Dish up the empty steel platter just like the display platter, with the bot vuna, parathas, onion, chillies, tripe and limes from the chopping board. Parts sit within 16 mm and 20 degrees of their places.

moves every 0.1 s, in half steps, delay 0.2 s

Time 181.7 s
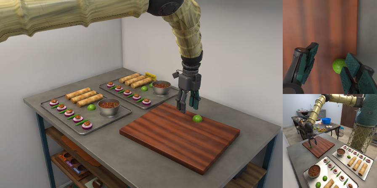C526 R555637505499600500588500547055e515513412

R533512493499506498500
R514508497
R502502499
hold
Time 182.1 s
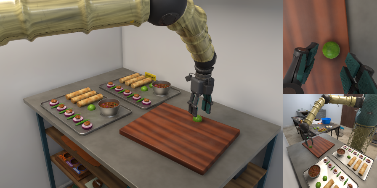C526 R566640501500600500591501541055e516519412

hold
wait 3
R496496501
hold
hold
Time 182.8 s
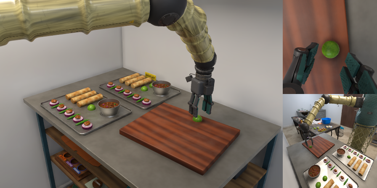C526 R566640501500600500591500541055e516519412

hold
R498512501
R497526499
R497532499
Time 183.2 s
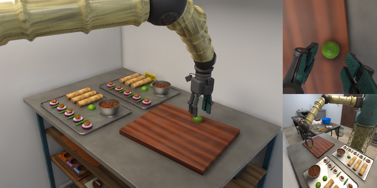C526 R566640501500600500591500541055e516519412

R500532500
R500526500
R498518501
hold
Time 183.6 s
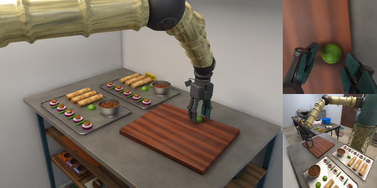C526 R566647501500600500591500541055e515523415

R498500501
R498498501502500499482
hold
R497498499500500500500
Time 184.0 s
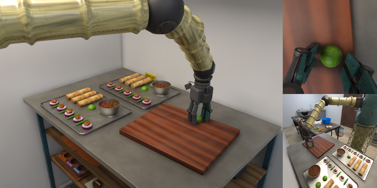C526 R566649501500600500591500541055e515524415

hold
R500496500
R498482501500500500497
R492464503500500500496e504480486
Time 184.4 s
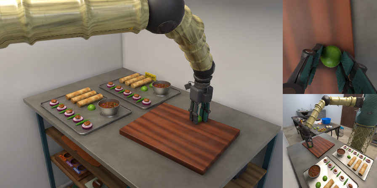C526 R565649501500600500591500541039e515524415

R473452509500500500508
R453450518
R430460530
R414474538e491464516
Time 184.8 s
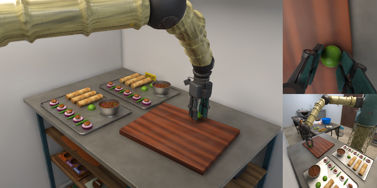C526 R563643502500600501591500541037e516520413

R406486540498498501500e488472521
R405494538
R405498538
R403498539e482480535
